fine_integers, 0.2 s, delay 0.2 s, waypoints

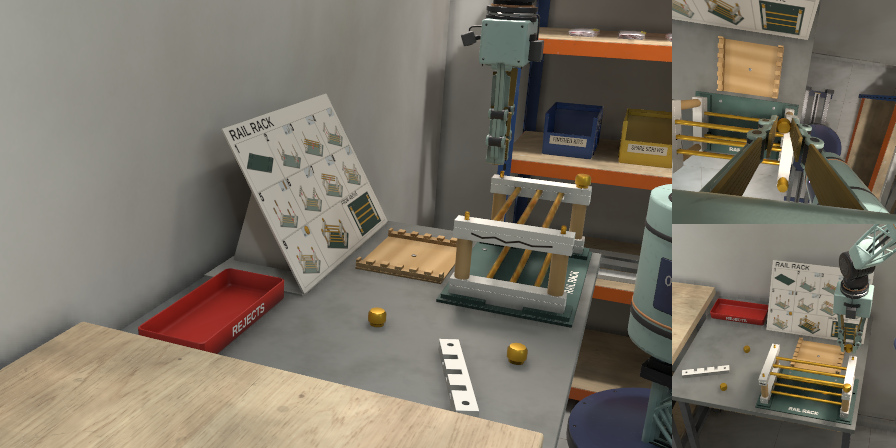R 469 -281 998, 0 0 -100, -94 -35 0, 26. Base. Camera 1700 452 1316, -69 -65 -32, -69 72 3
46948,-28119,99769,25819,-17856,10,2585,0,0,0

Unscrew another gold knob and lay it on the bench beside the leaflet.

56191,-28975,97755,21103,-23252,23,1513,6,-46,0
